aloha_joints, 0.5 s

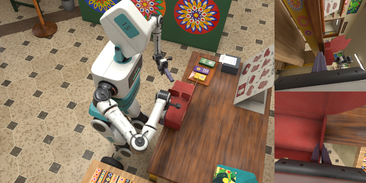R joints 76 32 -81 122 -101 97 91, 352 -89 868, 3 0 -100, -4 -100 0, 9. L joints 43 84 -123 100 48 73 -94, 296 301 819, 68 -73 0, 0 0 100, 0. Torso joints 330. Base. Camera 544 -918 2233, -25 57 -78, 93 37 -2
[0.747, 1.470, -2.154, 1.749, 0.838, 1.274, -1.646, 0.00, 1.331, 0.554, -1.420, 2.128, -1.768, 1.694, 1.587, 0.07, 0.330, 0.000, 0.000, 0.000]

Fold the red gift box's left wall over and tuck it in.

[0.814, 1.488, -2.076, 1.850, 0.852, 1.112, -1.612, 0.02, 1.327, 0.556, -1.423, 2.128, -1.771, 1.691, 1.586, 0.05, 0.330, 0.000, 0.000, 0.000]
